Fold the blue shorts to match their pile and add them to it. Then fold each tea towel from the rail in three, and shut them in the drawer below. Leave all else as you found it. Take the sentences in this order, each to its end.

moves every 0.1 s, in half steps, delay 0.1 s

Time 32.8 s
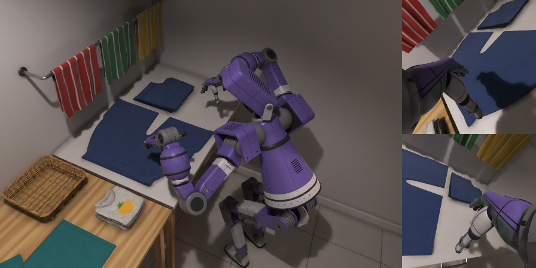C543 R525752590500600500435500576096t515488623i521606624m504606625r487607622e597712623 L465770503500600500565500424096t515512623i521394624m504394625r487393622e506775440

hold
B503502505
B510506517
B520512533
B529518548
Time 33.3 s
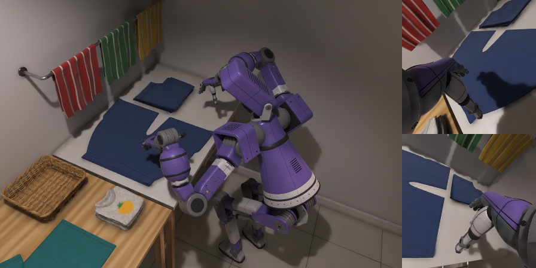C543 R518752587500600500431500572096t515488623i521606624m504606625r487607622e587712624 L461770497500600500569500428096t515512623i521394624m504394625r487393622e505775436

B536522559
B541525567
B543527572
B542527571
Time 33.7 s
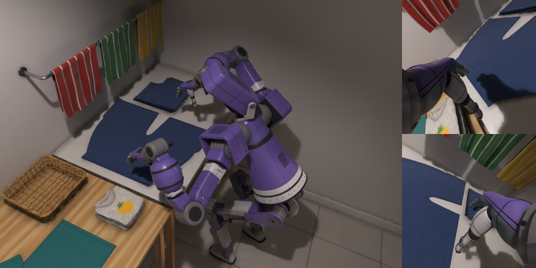C543 R490752577500600500420500560096t515488623i521606624m504606625r487607622e558712624 L449770479500600500580500440096t515512623i521394624m504394625r487393622e502775428

B538524564
B532520554
B524515540
B514509525
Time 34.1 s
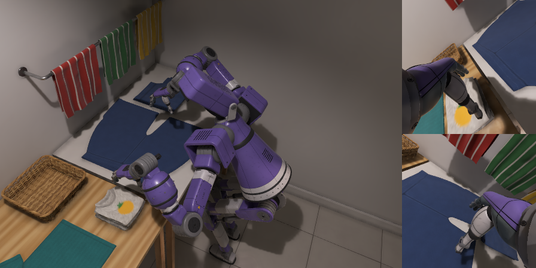C543 R460752558500600500410500544096t515488623i521606624m504606625r487607622e513712617 L438771455500600500590500456096t515512623i521394624m504394625r487393622e501775413

hold
hold
hold
hold
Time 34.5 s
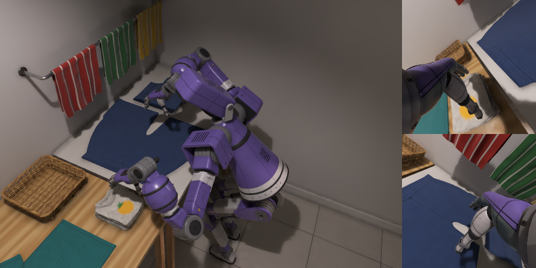C543 R459752557500600500409500542096t515488623i521606624m504606625r487607622e510712616 L439770453500600500590500457096t515512623i521394624m504394625r487393622e501775411

hold
hold
hold
R497502508 L495500507r500501500
R491506517r500499500 L489500517r500502500
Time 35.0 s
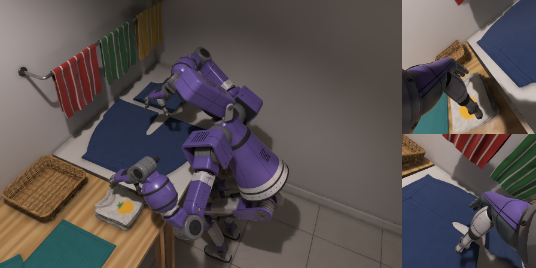C543 R458752557500600500409500542096t515488623i521606624m504606625r487607622e510712616 L438770453500600500590500457096t515512623i521394624m504394625r487393622e501775411

R484510528t500505501i500497501m500498500 L484500528t500495501i500503501m500502500
R478512537t500502501i500498501r500498500 L478500537t500498501i500502501r500502500
R473516546t500506502i500495501m500496500r500498500 L471502546t500493502i500505501m500504500r500502500
R469518554t500501500i500498500r500498500 L467502554t500498500r500502500
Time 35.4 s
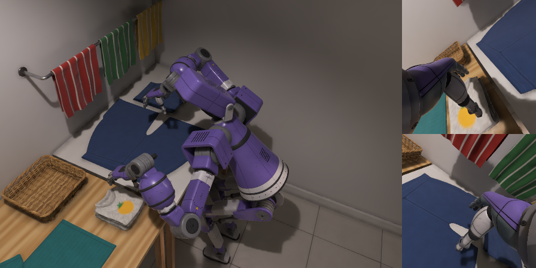C543 R455754563500600500409500542096t515491624i521603625m504605625r488605622e512716621 L434770459500600500590500457096t515509624i521397625m504396625r488396622e497769411

R467520556t500504501m500499500r500498500 L465502557t500496501i500499500m500501500r500503500
R465522557t500508502i500501500m500499501r500497500 L463502557t500491502i500499500m500501501r500504500
R465524555t500501500i500502499m500497500r500497500e515520523 L461504557t500499500i500498499m500504500
R465524553t500505501r500496500 L463504555t500499499i500500499r500504500
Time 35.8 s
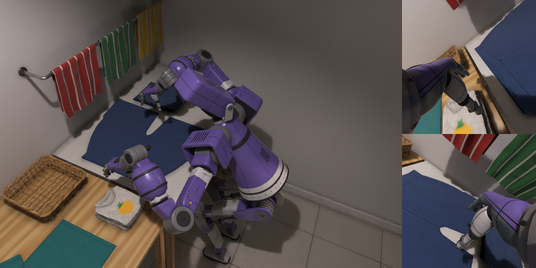C543 R447759575501600500409501542088t515497626i521598627m504602626r488602622e514721626 L427771471501600500591499457087t515502626i521401626m504398626r488400622e489758412

R464522551t500496499i500504499m500500499r500498500 L463504553i500499499m500504500
R463526553t500500499i500498499m500496500r500497500 L461504553t500499499m500505500r500504500
R462526551t500504501i500496501m500497501 L459506552i500496498m500504500
R462526549t500499499i500499499m500498500 L461504553502502502500t500497500i500499498m500504500r500503500
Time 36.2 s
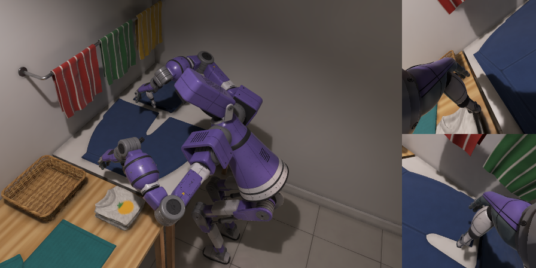C543 R441763585500600500409500542089t515496625i521600626m504600625r488599622e516725629 L420772481501600500591499458083t515502624i521405627m504403626r488404622e483749414

R462526549500502502500t500501499i500497500m500497500r500498500 L461506553t500491501i500497499m500502500r500501500
R460528546t500505501m500498500r500496500e497516504 L460506550t500498500i500494498m500502500r500502500
R458528546t500499500i500499500r500498500 L460510550t500498500i500500499m500503500r500503500
R459528544t500502500i500497500m500495500r500495500 L460514550t500499500i500507500m500505500r500505500
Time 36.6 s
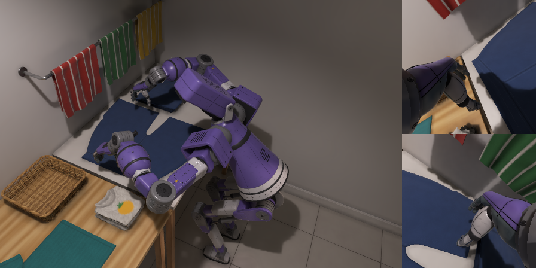C543 R433769595500600500410500543081t515499625i521595626m504595625r488595622e515730630 L411773492500600500590500457077t515496625i521401626m504407625r488406622e475736420

R459530542t500499499 L460518548t499500500i500509500m499500500r500502500e461472542
R457530542t500502499i500497500m500496500r500495500 L460518548t500491500i500502501m500502500r500502500
R457532542i500497500m500496500 L458522548t500500499i500499500m500502500r500502500
R457532540t500504500i500497500m500495500r500495500 L458524546t500497500i500504500m500505500r500505500
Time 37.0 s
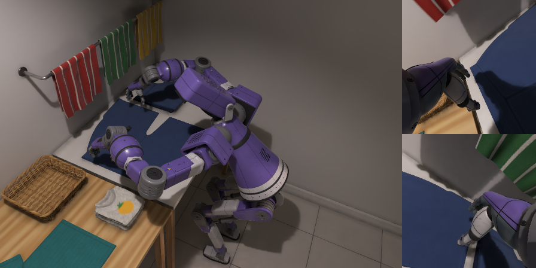C543 R423775604500600500410500543076t515501625i521592626m504591626r488590622e513734629 L403777503500600500590500457071t515495625i521408626m504410625r488410622e467728429

R458534538t500504500i500497500 L461528544t500499500i500508499m500505500
R456534538t500504500i500497500m500495500r500495500e476514482 L459532544t500495500i500509499m500505500r500505500
R456534538t500503500i500497500 L459532544t500493500i500499500m500502500r500502500
R458532536t500503500i500496500m500496500r500497500 L461530540t501482498i500504500m500506499r500503500
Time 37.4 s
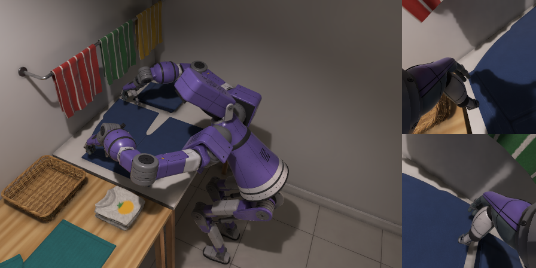C543 R414782613500600499410501543067t515505625i521589626m504585626r488585622e508738626 L394783512500600500590500457061t515491625i521415625m504416625r488415621e459725441

R463532531t500504500 L466528537t500499500m500503500
R468526525i500496500m500497500r500498500 L471526530t500496500i500507500m500503500r500503500
R475520516t500504500i500496500 L476520523t499507501i500502500m500500501
R484514512t500504500i500496500m500499500 L484512514
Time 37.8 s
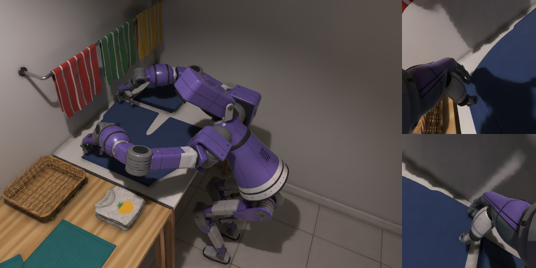C543 R406789619500600499410501543059t515509625i521584626m504581626r488582622e503743621 L386789520500600500590500457048t515483624i521419626m504420625r488418622e453725451

R491506507502500500500i500499500m500499500 L493506507
Rt500511499i500495499m500497499
Rt500501500i500499500m500500499
Rm500501500
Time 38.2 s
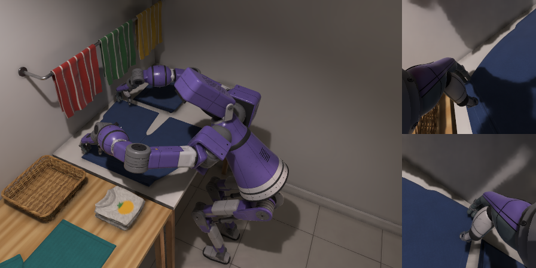C543 R404790621500600500410500543050t515515625i521580625m504579625r488581622e501744619 L384790522500600500590500457052t515486625i521419626m504420626r488419622e452726454

L500500500
R493506503 L496504501
R489512506 L493510503
R483516507 L491514505
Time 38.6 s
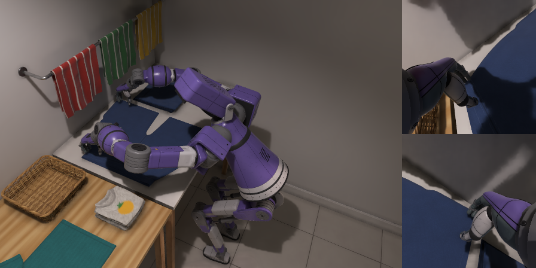C543 R403791621500600500410500543052t515514625i521580626m504580625r488581622e501744619 L384791522500600500590500457052t515487625i521419626m504420626r488419622e451726454

R481514507 L489516504
R483514507 L489514504
R487514506500502502500 L491514505
R493508505
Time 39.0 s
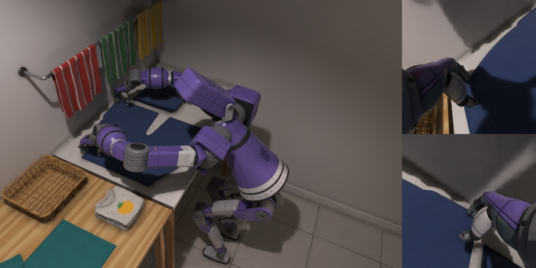C543 R399794623500600500410500543052t515513625i521580626m504580625r488581622e497747614 L382794523500600500590500457052t515487625i521419626m504420626r488419622e450727457

hold
hold
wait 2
R500504500 L500502500
R500506500 L500506500
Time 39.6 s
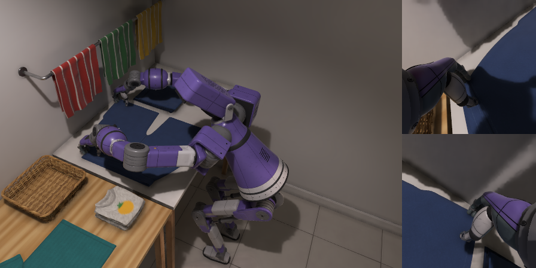C543 R399795624499600500410499544052t515513625i521580626m504580625r488581622e497747613 L381795524500600500590500457052t515487625i521419626m504420626r488419622e450727457

R500508500 L500508500
R498506500 L500508500
R500508500 L500506500
R500508500 L500508500
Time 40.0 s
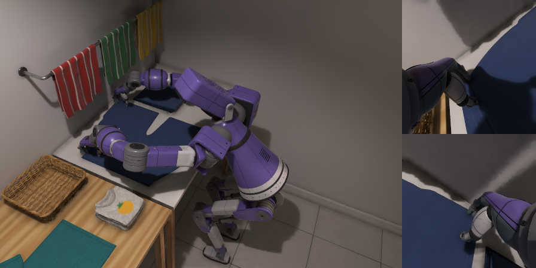C543 R399796624499600500410499544052t515513625i521580626m504580625r488581622e496748613 L381796524500600500590500457052t515487625i521419626m504420626r488419622e450728457

R500508500 L500508500
R500510500 L500508500m500500499
L500508500
Ri501500500 L500508500
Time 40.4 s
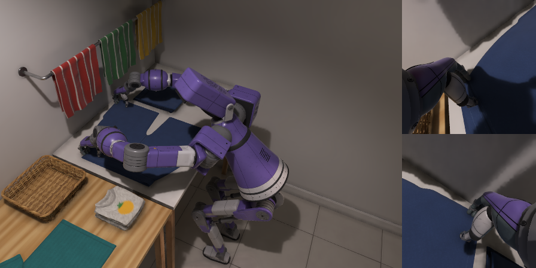C543 R399797624499600500410499544052t515514625i521580626m504580625r488581622e496748613 L381797524499600500590501457052t514487625i521420626m504420625r488419622e449728457

Lt501500499
Rt499499500 L500510500
Ri500500499m499500500 Li501500500
Lt501500500m500499501
hold
Rt500499499
Rt500501500i500498501m500498500r500497500 Lt501497501i500502500m500501501r500502500
R502510500t501507500i500496501r500494500 L500508498t501492500i500504500m500502500r500506500
Rt501516498i500492499m501496499 L502508498t502483498i500509499m500504499
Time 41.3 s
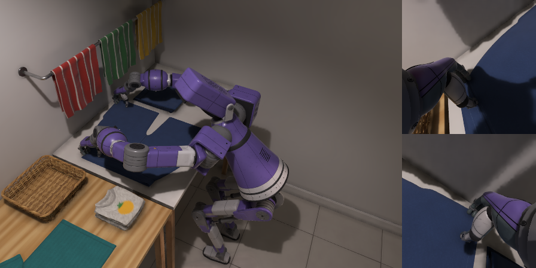C543 R399797623499600500410499544052t515514624i521580625m503580625r488581622e496748613 L381797524499600500590501457052t514487624i521420625m504420625r488420622e449728457

R504510501t502528494i499485497m501492498r500496500 L505508497t502472494i499515497m500508498r500504500
Rt503534490i499481496m500489498r500496500 Lt503467490i499519496m500511498r500504500
R502508500t502523493m500490499r500494500 L503508496t502478493m500510499r500506500
R504506499t500506499i500493499m500494500r500492500 Lt500494499i500506499m500507500r500508500
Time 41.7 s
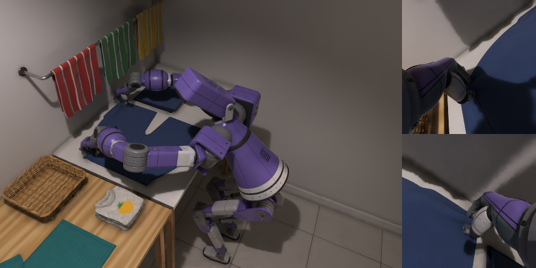C543 R399798623499600500410499544014t517539619i520566623m504571623r488574622e497749614 L382797524499600500590501457015t516461619i520435623m504428623r488426622e450728457

R506506499t499494504i500498501m500496501r500492500 L505506497t499504504i500502501r500507500
R504508499t499493504i500499501m500498501r500494500 L505508497t499506504i500501501m500502501r500505500
R504508499t499491503i500502501m500500501r500498500 L505508497498500498500t499508503i500499501m500500501r500501500
R504510499t499488504i501505502m500502502r500502500 L505510497t499510503i501497501m500500501r500499500
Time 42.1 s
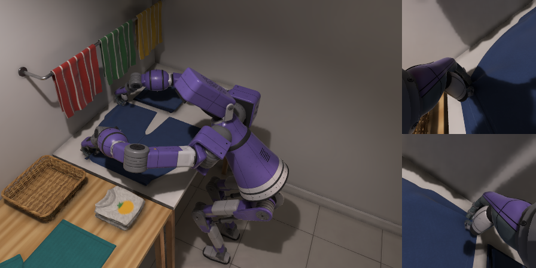C543 R400798623499600500410499544005t517542620i520560623m504564623r488564622e498749616 L383797523499600501590501457010t517460621i520438624m504434624r488435622e450728456

R504510499t498486504i501506502m500503502r500503500 L505510495t499512503i501495501m500499501r500497500
R504510499t499490504i501503502m500500502r500501500 L505510495t499508502i500498501m500501501r499500500
R504512499t499491503i500502501 L505510497t499502501m500499501r500504500
R504512499t499496502i500500501r500497500 L505510497t500494499i500503500m500502500
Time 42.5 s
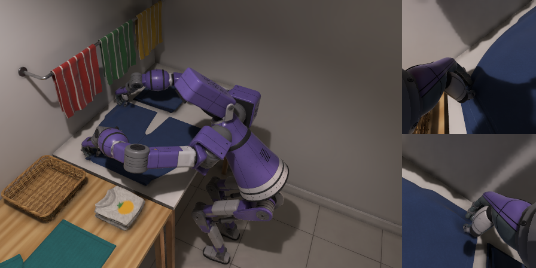C543 R401797623498600500410498544017t516533624i521564625m504566625r488566622e499748616 L383797523499600500590501457019t516468623i521435625m504432625r487433622e450728455

R507512497t500501500i500498500m500499500r500493500 L505510495t501484495i500509497m500504498r500503500
Rt500510497i500493498m500497499 L505510495t503474490i500515495m500508498r500502500
R506512499t502518494i500488496m500494498r500495500 Lt503474487i499516494m500509497
R506510499t502522491i499486495m500493497 L503508496t502480490r500501500
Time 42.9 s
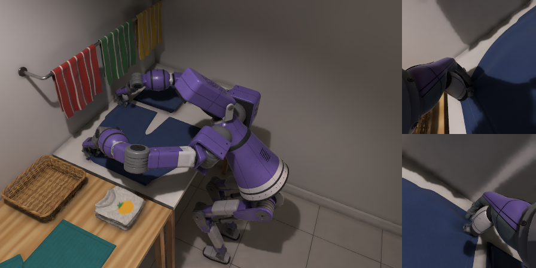C543 R401797622499600500410499544009t516538622i521561625m504563625r488560622e500748618 L384797523499600500590501457003t517456620i521440624m504435624r488438622e450728455

Rt503524488i499485494m500492497 L505508497t502480490i499516494m501507498r500502500
R502508500t503524488i499484494m500493498r500499500 Lt503480490m501507498
R504510501t503524487r500499500 L503508494t503479489i500518493r500502500
R504510499t503524487i499482493m500494498r500498500 L505510495m500508498r500502500
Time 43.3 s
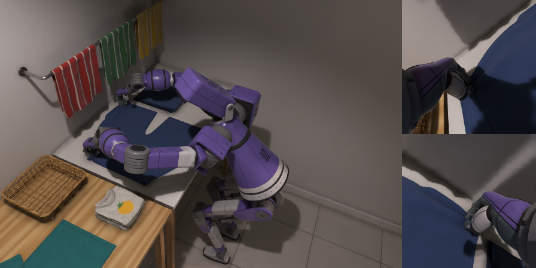C543 R402797622499600500410499544000t516544621i521559624m504558623r488558622e500748618 L385797523499600500590501457001t517454620i520439624m504438624r488440622e451728454

R504510499t503524487m501493498r500498500 Li500519493r500502500
R506510499t503524487i499481492r500498500 L505508497t502478488
Rt503525487 Li499520493r500502500
Ri499480492m500493497r500498500 L503510496t502477488m501508497
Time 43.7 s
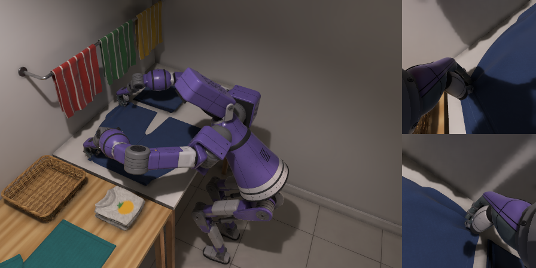C543 R403797622499600500410499544000t517545621i521559625m505557624r488556622e501748619 L386797522499600500590501457000t517454620i521439625m504439624r488441622e451728453

hold
Rm500492497 Li500521492m501508497r500501500
Rt502526486 Lm500509497r500502500
Ri496480492 Lt503476487
Rr500499500
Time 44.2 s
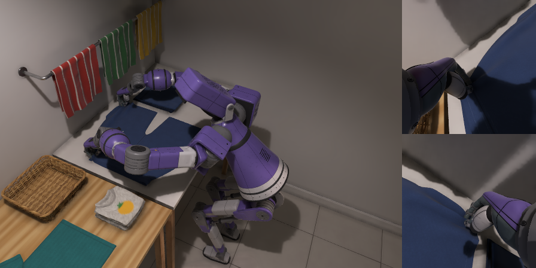C543 R403797622499600500410499544000t517545621i522559625m505557624r488554622e501748619 L386797522499600500590501457000t516454621i518439625m504440624r488444622e451728453

Ri497479491m500492496 Li502521491
Ri500478491 Li502522491m501509496
Rm500492497
hold
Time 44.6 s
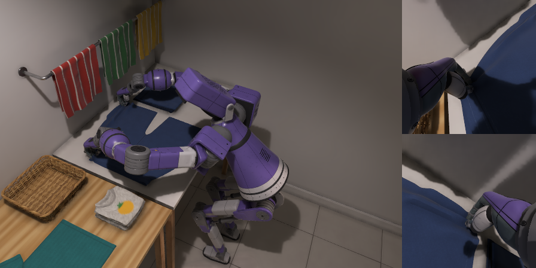C543 R403797621499600500410499544000t515545621i518560625m504556624r488554622e501748619 L386797522499600500590501457000t517454621i520439625m505440625r488444622e451728453

hold
R502506500r500499500 L500508498
R504500499 L502506498
R507490497t504527485 L502502498500500500500
R509480495502500500500m501492496 L503498496
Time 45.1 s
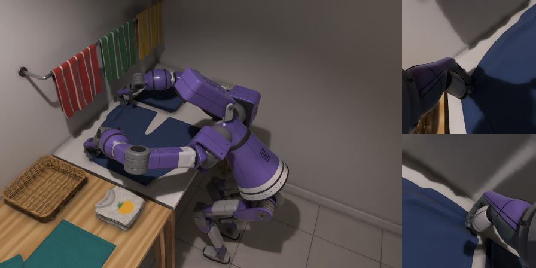C543 R404796621499600500410499544000t515545621i518559625m504556624r488553622e501748620 L386797522499600500590501457000t517454621i520439625m505440625r488444622e451727453

R511470494502498502500 L503492496
R513466494502500502500 L503486496502500502500
R515464494502500502500 L502484498
R517462493502500502500 L504484499502498502500
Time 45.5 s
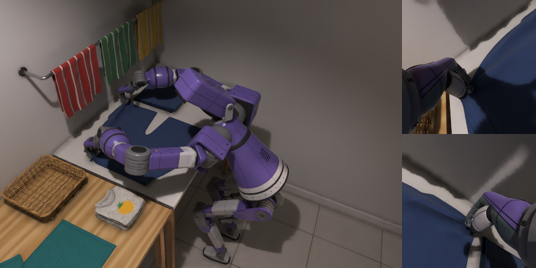C543 R406791620498600501410497543000t516545621i518560625m504556624r488553622e503745622 L386795521498600501590502457000t517454621i520439625m505440624r488444622e452727452

R517464493502500502500 L504484499r500501500
R520466491502500502500 L505484497499500504500
R520466491501500504500 L505484497501500504500
R520464489e516478513 L505484497
